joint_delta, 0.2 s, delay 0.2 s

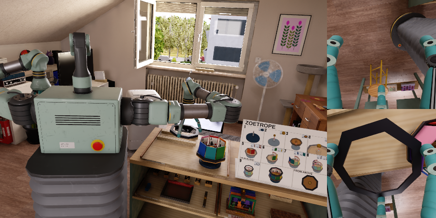R joints 79 91 -73 123 -125 116 -33, 318 -463 1054, 0 0 -100, -90 -44 0, 142, tips 0 -87 143, 72 40 146, -72 41 146. L joints 100 61 -73 128 -120 136 -70, 354 280 1162, 0 0 -100, 0 -100 0, 142, tips 0 82 147, 71 -41 147, -71 -41 147. Torso joints 437. Base. Camera -808 -203 1588, 93 -11 -34, -10 -99 6

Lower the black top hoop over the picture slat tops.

R495637473393525458305495t500514505i490491504m511490505 L502499499498500502498500 T499 B500500500
